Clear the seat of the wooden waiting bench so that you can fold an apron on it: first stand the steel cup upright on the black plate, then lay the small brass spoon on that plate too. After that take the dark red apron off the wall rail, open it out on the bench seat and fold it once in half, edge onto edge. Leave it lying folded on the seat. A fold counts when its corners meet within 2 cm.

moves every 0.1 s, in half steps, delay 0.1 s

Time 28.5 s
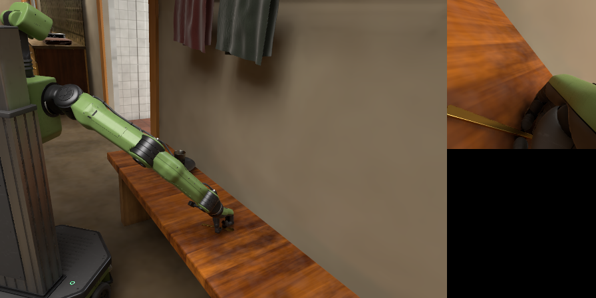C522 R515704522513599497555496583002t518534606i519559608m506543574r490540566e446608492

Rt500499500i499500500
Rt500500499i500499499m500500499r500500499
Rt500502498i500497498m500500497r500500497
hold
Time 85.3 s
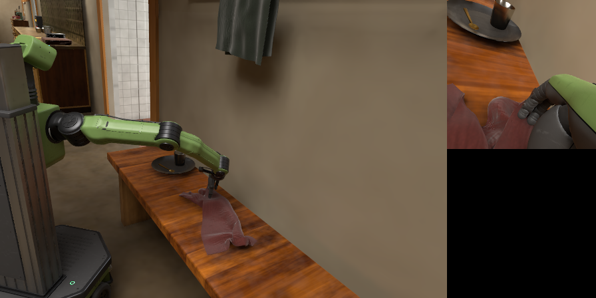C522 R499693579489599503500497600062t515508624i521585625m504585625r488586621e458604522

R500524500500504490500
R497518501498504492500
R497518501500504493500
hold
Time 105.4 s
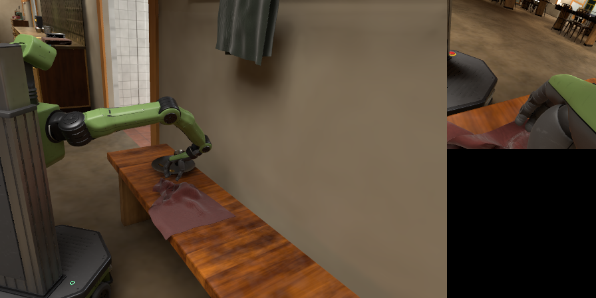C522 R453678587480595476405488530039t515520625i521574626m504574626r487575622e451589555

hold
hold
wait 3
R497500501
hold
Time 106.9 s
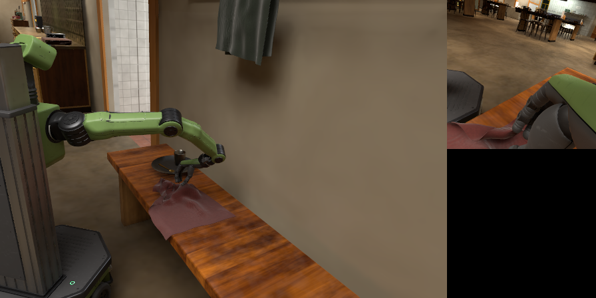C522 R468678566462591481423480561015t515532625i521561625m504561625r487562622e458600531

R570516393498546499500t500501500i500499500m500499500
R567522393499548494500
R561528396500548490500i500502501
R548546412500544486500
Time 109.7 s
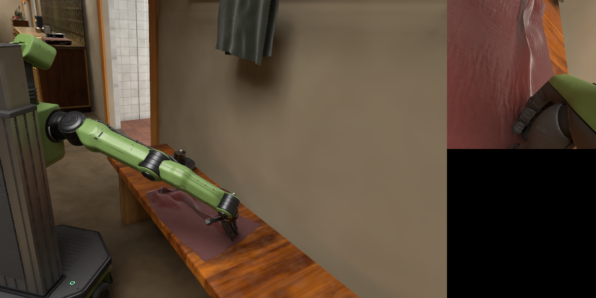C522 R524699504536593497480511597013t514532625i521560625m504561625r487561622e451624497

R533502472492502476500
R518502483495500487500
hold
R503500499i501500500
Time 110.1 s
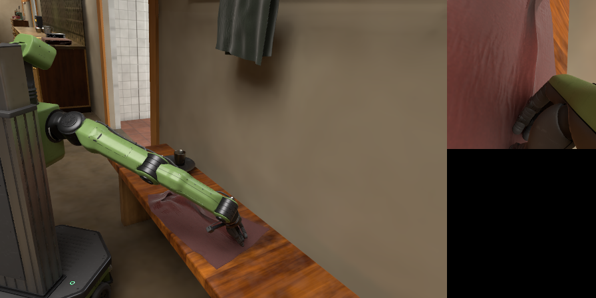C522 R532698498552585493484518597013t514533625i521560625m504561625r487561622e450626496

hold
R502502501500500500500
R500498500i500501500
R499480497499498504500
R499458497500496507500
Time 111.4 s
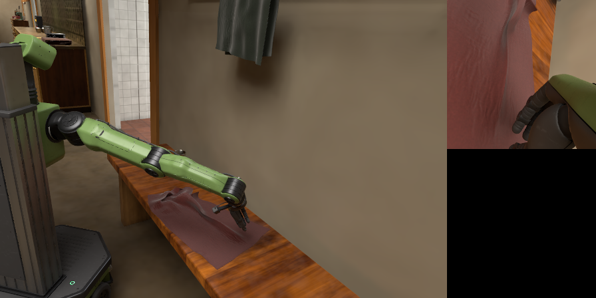C522 R532680497545589495478517596013t514533625i521561625m504561625r487561622e452621500

hold
R499500502
R501500503
hold
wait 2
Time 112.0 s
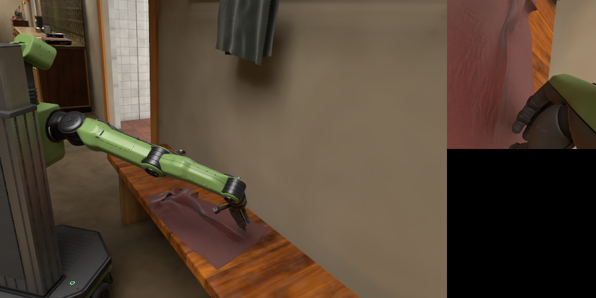C522 R532680497545589495478517596013t514533625i521561625m504561625r487561622e452621500

R519502503494506494500t501493499i500507500m500508500r500508500
R542504509490512486500t501484499i500516500m500515500r500513500
R563504514484520477500t500477500i500523500m500517500r501518500
R575506514481524470500m500517500r501513500
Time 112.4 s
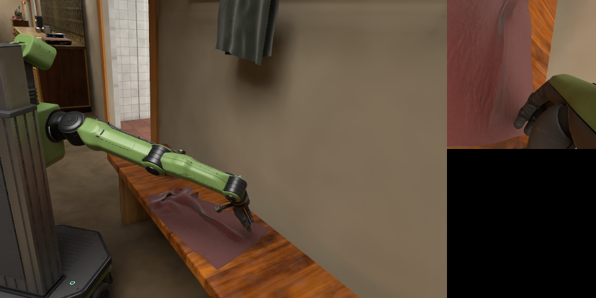C522 R540681498552584484489525596042t515518624i521576626m504574625r487574622e453619501

R575506517481526468500r500512499
R571506517482526466500
R561506517484524463500
R550508519487524462500r500501500
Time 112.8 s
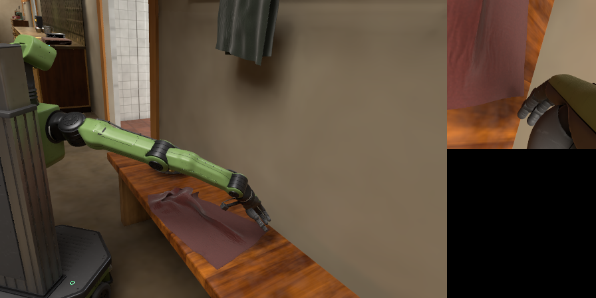C522 R554681501565568465512536592061t515509625i521585625m504585625r487585621e455617504

R537506520489522463500
R527508521490520464500
R516506523492520466500
R504502527495518465500
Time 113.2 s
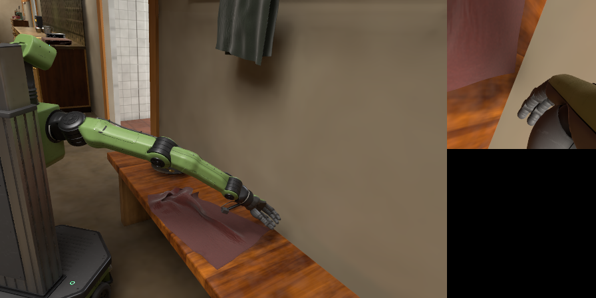C522 R562682505573546449537537585062t515508625i521585625m504585625r488586621e455614507

R493496532495518465500e502498504
R482494534496518466500
R474490543501518467500
R463486547502518468500
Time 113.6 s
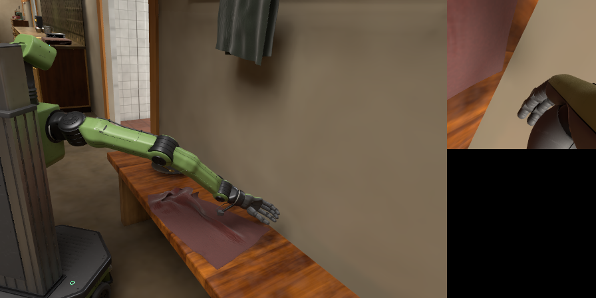C522 R559681512574525438556527578062t515508625i521585625m504585625r488586621e456613508

R451482558506520470500
R440478568508520474500
R425476579512520479500
R412474588517518485500
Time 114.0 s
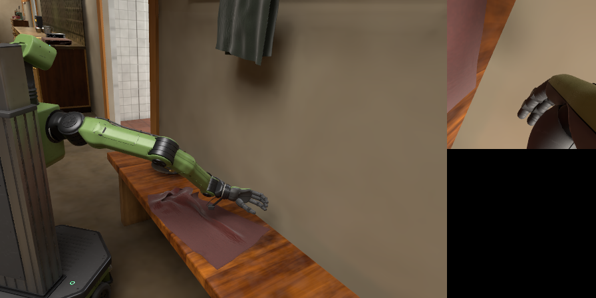C522 R547677525569514429571510570062t515508625i521585625m504585625r488586621e456614509

R403480589523516491500
R400484587524512500500
R397488587525508505500
R395492584529506510500
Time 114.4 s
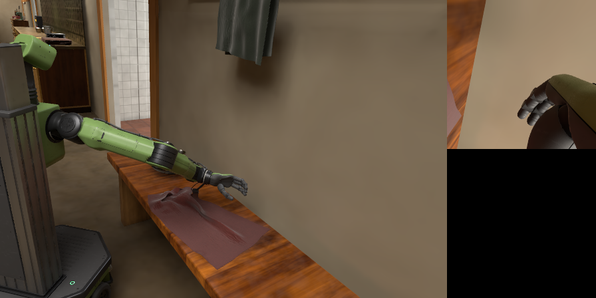C522 R526673545561525425578495562062t515508625i521585625m504585625r488586621e455619508

R395496581532504514500
R394502578532500517500
R393508575533498520500
R392514574535496524500
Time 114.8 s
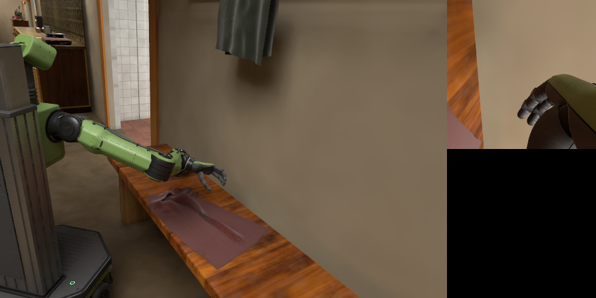C522 R502673563556548433580490560062t515508625i521585625m504585625r488586621e452630509

R393520572535496526500
R395526569534496528500
R403530565530496527500
R416530557525496524500
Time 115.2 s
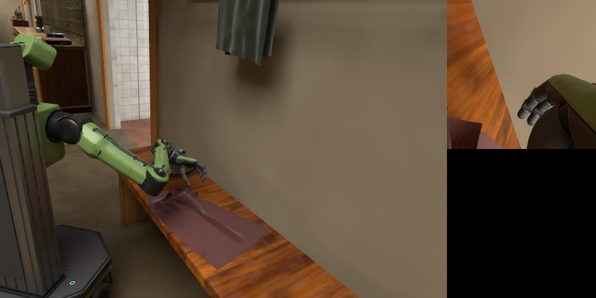C522 R476680580544576453580491559062t515508625i521585625m504585625r488586621e443652515

R438524542518498520500
R458516527513500513500
R478508514
hold
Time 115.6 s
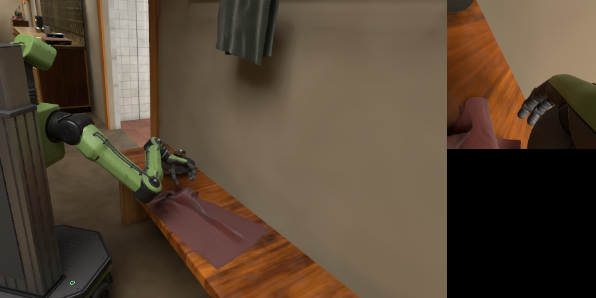C522 R466684587536585461580493559062t515508625i521585625m504585625r488586621e438659519

R500500500500500500500
R500500500
R500504500
R499518502502498501500
R498536503505496503500
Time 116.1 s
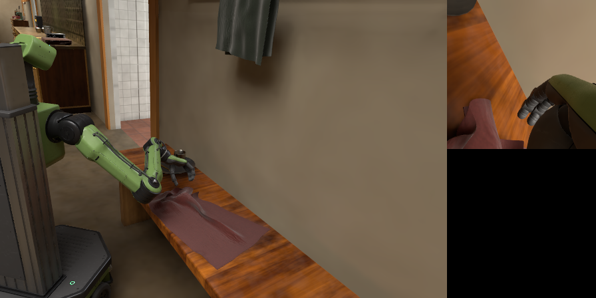C522 R466685587536585462580493560062t515508625i521585625m504585625r488586621e437660519

R499546504506496506500
R499548504506498506500
R499540502504498505500
R500528500503498502500
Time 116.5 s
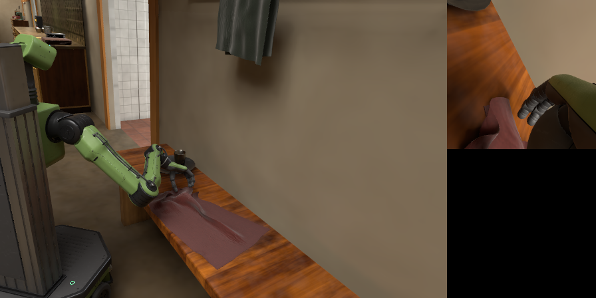C522 R465694588533588465579495561062t515508625i521585625m504585625r488586621e435662516

R500520500503498502500
R498518499
hold
hold
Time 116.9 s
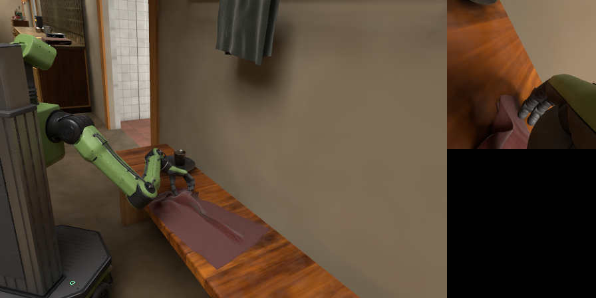C522 R465699588532589467578495562062t515508625i521585625m504585625r488586621e434663514

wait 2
Rt500507500i500491500m500492500r500491500
Rt500511500i500488500m500488500r500488500
Rt500511500i500488500m500488500r500488500
Rt500510500i500495500m500495500r500495500
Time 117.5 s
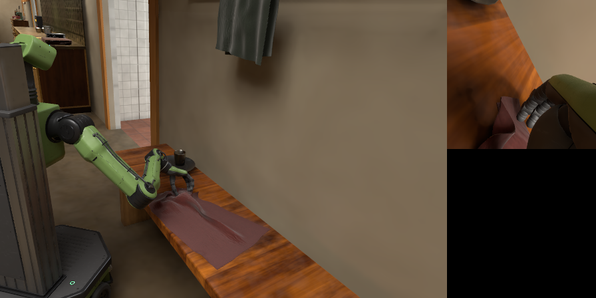C522 R465699588532589467578495562049t515514625i521578625m504578625r488578621e434663514

Rt500503500i500496500m500496500r500496500
Rt500503500
Rt501508498i499494499m500496499r500493500
Rt502518495i499489497m500494498r500493500
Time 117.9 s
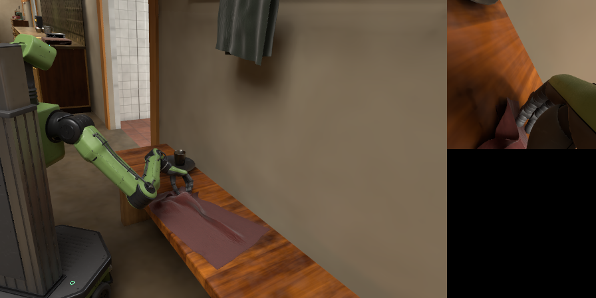C522 R465699588532589467578495562034t515522625i521571625m504571625r488571621e434663514

Rt502524492i499485496m500492497r500494500
Rt502519494m500493498
Ri500493498m500495499r500497500
Rt501508498i500493499m500496500r500496500
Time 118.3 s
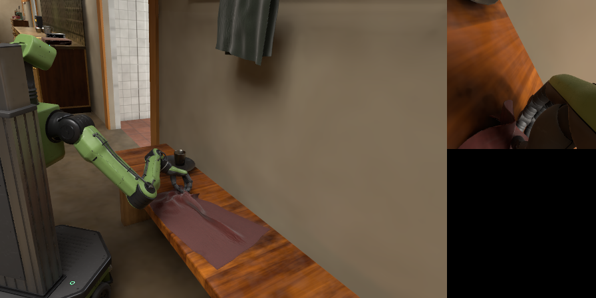C522 R465699588532589467578495562003t516542619i520559622m504563623r488564621e434663514

Rt501508497i500492498m500496500r500496500
Rt501509497i500491498m500496500r500496500
Rt501511496i500489497m500495500r500496500
hold
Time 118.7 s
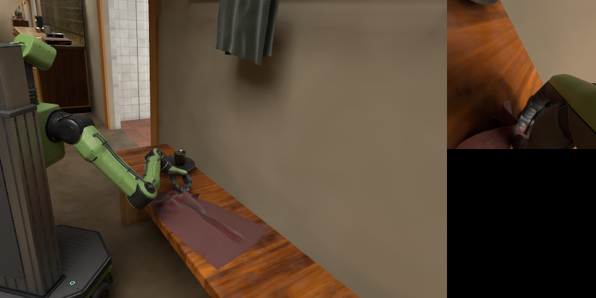C522 R465699588532589467578495562001t516543620i521559624m504559623r488559621e434663514

Rt501513495i499488496m501495499r500497500
Rt501514495i499487496m501495498r500497500
Rm500495498
Rt501515494m500494498r500498500
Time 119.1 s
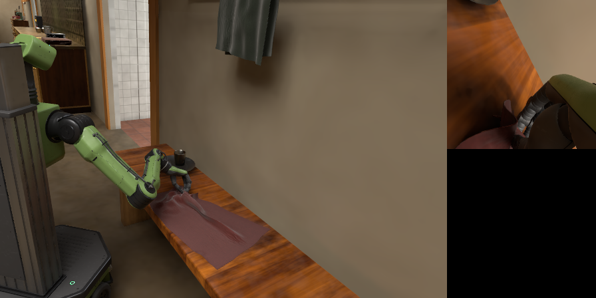C522 R465699588532589467578495562000t517543621i521558625m504557624r488555622e434663514

R500502500i499486495r500498500
Rt501516493i499485495m501494498
Rm501493497
Rt501517493r500499500
Ri499485494r500499500
hold
Rt501518492m500493497r500499500
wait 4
R502486504501502498500
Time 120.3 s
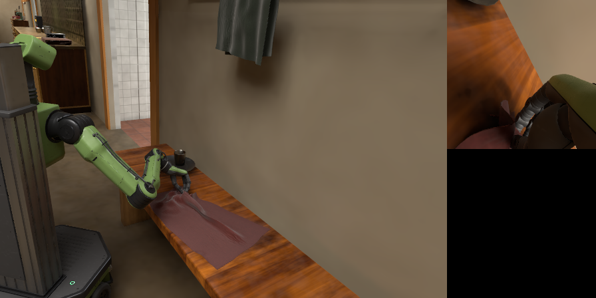C522 R465699588532589467578495562000t517542622i523557625m504555625r488551622e434663514

R504470508503504495500
R510456517506504494500i497484494r500499500
R515448525509504494500
R521448533512504493500
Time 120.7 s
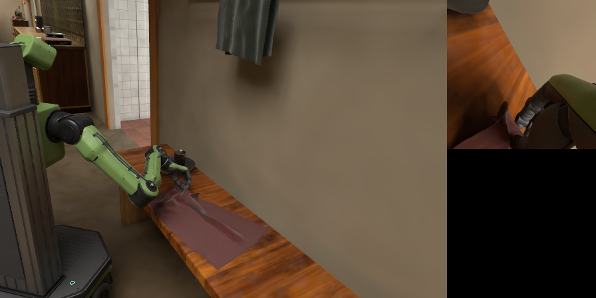C522 R466693590534589469579491560000t517542622i522557626m504555625r488551622e435662516

R526454540512504496500t501519492m500494497
R532462546512502496500
R535468548513502499500
R538476550514502500500i500483493m501493497r500499500
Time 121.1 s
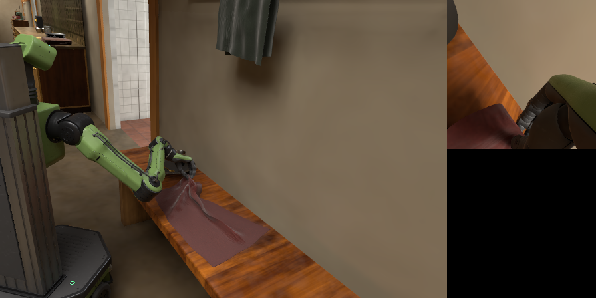C522 R472683599536590476580483557000t516542622i520558626m504554624r488550622e437660524

R538482550514500500500
R540484551513500502500
R540488551512500501500
R536492544511498502500t501519491
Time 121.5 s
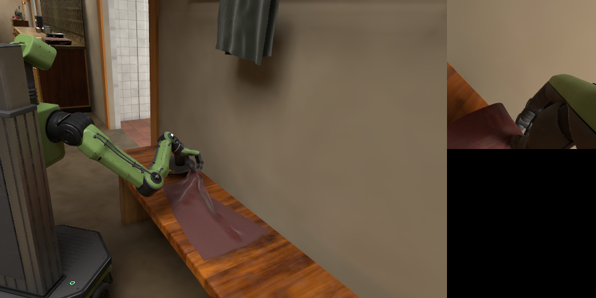C522 R481679612534593486581478554000t517542622i521558626m504554625r488549622e437660536

R526496532509498501500
R515498517
hold
hold
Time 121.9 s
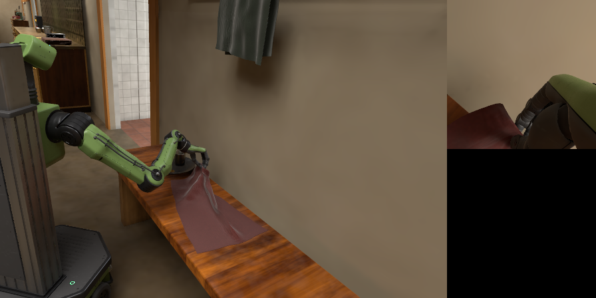C522 R486678618533594490581477554000t517542622i521558626m504554625r488549622e437659540

hold
hold
hold
R503516499502502501500
R504534498502502504500
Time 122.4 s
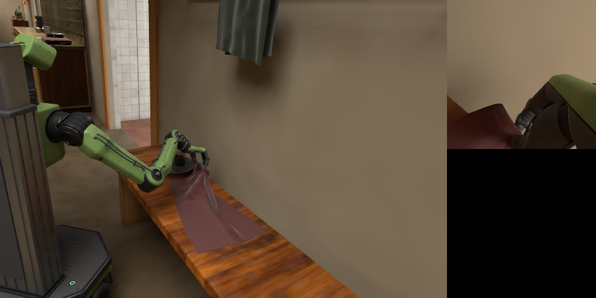C522 R486678618534594491581476554000t517542622i521558626m504554625r488549622e437659539

R502546497502502504500
R499548494502502504500
R492546487501502506500
R483542479499502504500
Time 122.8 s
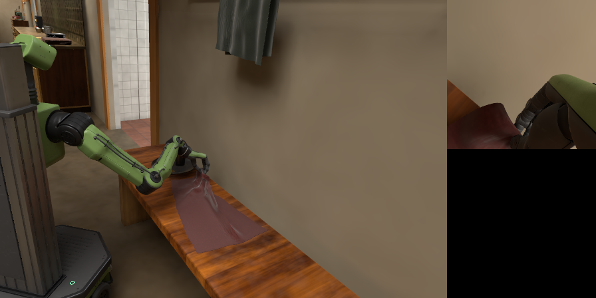C522 R487687618530595492583478552000t517542622i521558626m504554625r488549622e435661537

R477536473498502503500
R475532469
R474526468497502501500
R472522467496502502500
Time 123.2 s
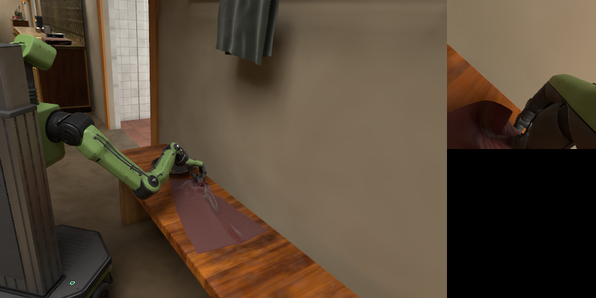C522 R482695612528595490584481551000t517542622i521557626m504554625r488549622e434664531

R474516468
R476512474497502501500
R486508485
hold
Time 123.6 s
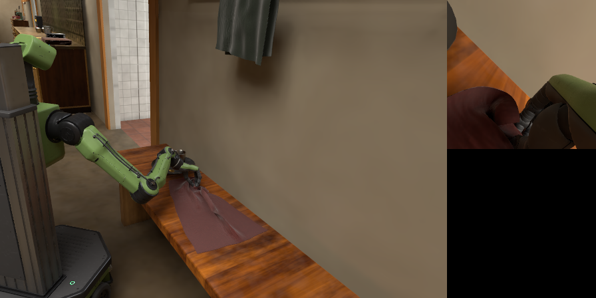C522 R476698605527595488584482551000t516542622i521557626m504555625r488549621e434664524

hold
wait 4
Rm500493497r500501500
Rt500508496i499492496m500500499r499508501
Rt499488502i500509500m500514501r499518502
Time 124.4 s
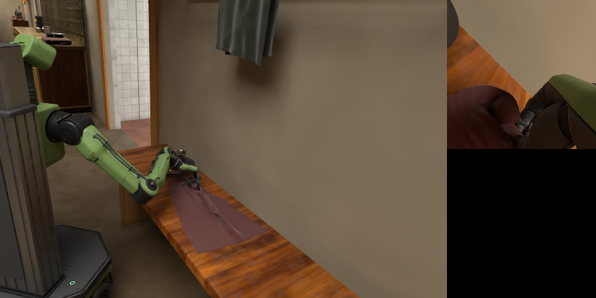C522 R476698604527595488584482551000t516542622i521557626m504555625r488549621e434664524

Rt499474502i500518500m501522501r499528501
R500504500t499471502i500522500r501521499
Ri500519499m500512500r502514498
Rt501485500i500508499r502511498
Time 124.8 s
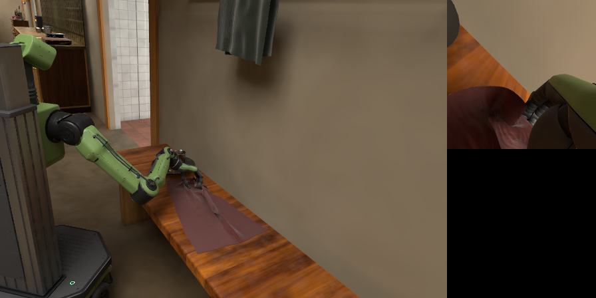C522 R476699604527595488585482550043t514520624i521579625m504577626r488577621e434664524

Rt501488500i500501500r501509499
Rt502489501i500497501
Rt502490501r499501500
Rt503491501r499496501
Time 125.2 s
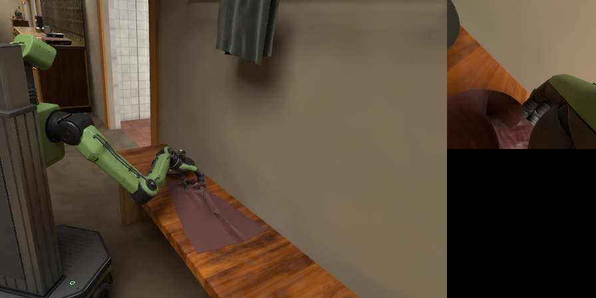C522 R476698605527595488585483551050t513515624i521580626m504579626r489585620e434664524

Rr499495501
Rt504492501
hold
Rt505492501r500499500
R501504496
R501488496498502499500t506492501
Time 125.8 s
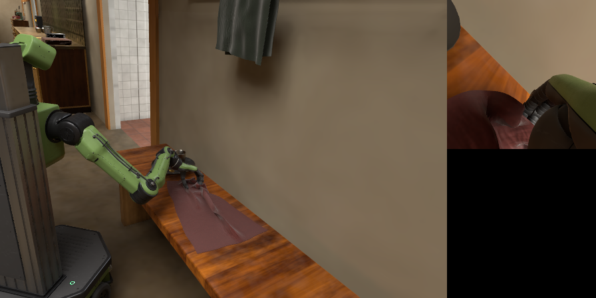C522 R476698605527596488584483551050t513514624i521579626m504579626r488580621e433664524

R499470497497502498500t506493500
R500450500496504495500t502498500i500499500m500499500r500497500
R499440502496504495500t498512499i500494499m500497499r500494500
R501438503496504495500t498523497i500489498m500494498
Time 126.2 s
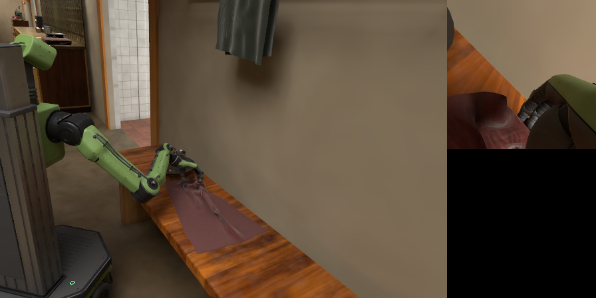C522 R476693604528595485585482549057t519507625i521579626m504579626r488579621e435663526

R499440502495504497500t497504500i500502500m500501500r500503500
R500450500495504497500
R500462500497502498500m500504501
R500480500t500497500
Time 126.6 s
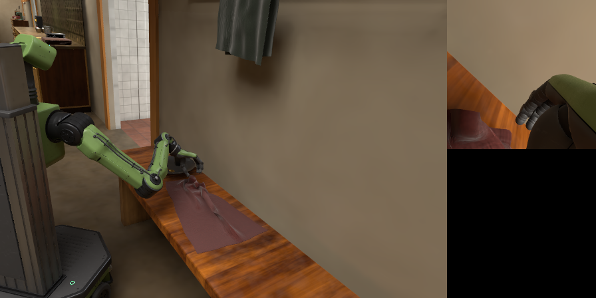C522 R475680605531593481586481548045t515517625i521577625m504578625r488579621e437660530

hold
hold
R483504503502500504500t500506500i500496500m500496500r500496500
R464508507503500509500t500513500i500488500m500488500r500488500
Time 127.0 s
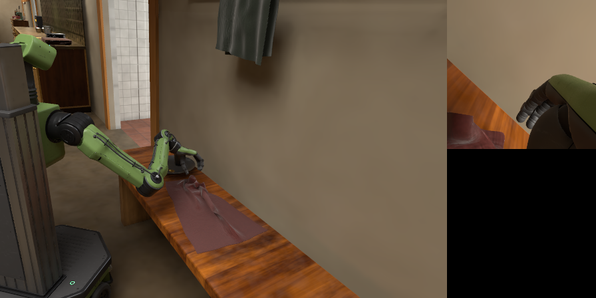C522 R475677605531593480586481547050t515514625i521579626m504579625r488580621e438660531

R449512511504502512500t500513500i500487500m500488500r500488500
R442512511505500513500t500512500i500487500m500488500r500488500
R439514512507500514500t500503499i500497499m500499499
R439516512507500514500t501511497i500493498m500497499r500494500
